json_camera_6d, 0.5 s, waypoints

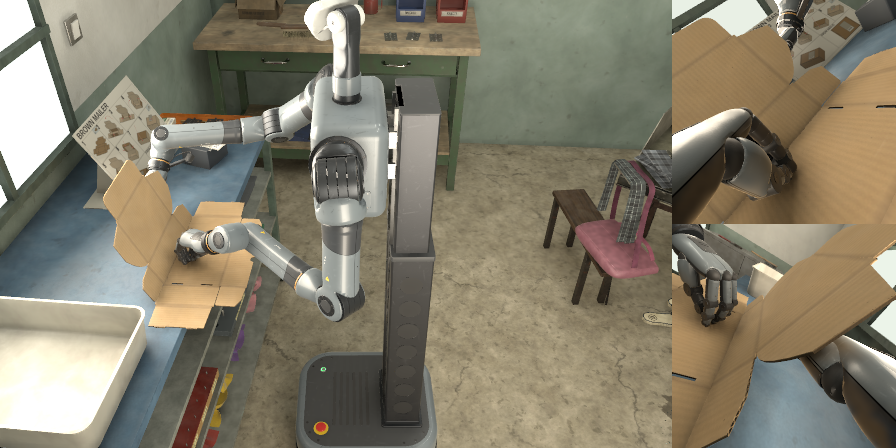R -527 -24 1850, 9 93 36, -37 36 -86, 26, tips 57 103 74, 33 139 101, 6 153 101, -22 144 97. L -402 91 1740, -28 63 72, 81 56 -17, 0, tips 15 -47 121, 24 -51 125, 6 -51 124, -13 -51 121. Base. Camera 1981, -2 -79 -61
{"right": {"position": [-0.527, -0.024, 1.850], "rotation": [0.926, 0.050, -0.375, -0.367, 0.364, -0.856], "gripper": 0.026, "thumb": [0.057, 0.103, 0.074], "index": [0.033, 0.139, 0.101], "middle": [0.006, 0.153, 0.101], "ring": [-0.022, 0.144, 0.097]}, "left": {"position": [-0.402, 0.091, 1.740], "rotation": [0.514, -0.533, 0.672, 0.810, 0.560, -0.175], "gripper": 0.000, "thumb": [0.015, -0.047, 0.121], "index": [0.024, -0.051, 0.125], "middle": [0.006, -0.051, 0.124], "ring": [-0.013, -0.051, 0.121]}, "base": [0.000, 0.000, 0.000]}

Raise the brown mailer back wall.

{"right": {"position": [-0.467, -0.055, 1.823], "rotation": [0.915, -0.052, -0.400, -0.336, 0.450, -0.827], "gripper": 0.027, "thumb": [0.059, 0.103, 0.074], "index": [0.033, 0.143, 0.096], "middle": [0.006, 0.153, 0.101], "ring": [-0.021, 0.144, 0.097]}, "left": {"position": [-0.402, 0.098, 1.744], "rotation": [0.514, -0.534, 0.672, 0.813, 0.554, -0.181], "gripper": 0.000, "thumb": [0.021, -0.069, 0.109], "index": [0.022, -0.033, 0.116], "middle": [0.006, -0.043, 0.120], "ring": [-0.013, -0.052, 0.121]}, "base": [0.000, 0.000, 0.000]}
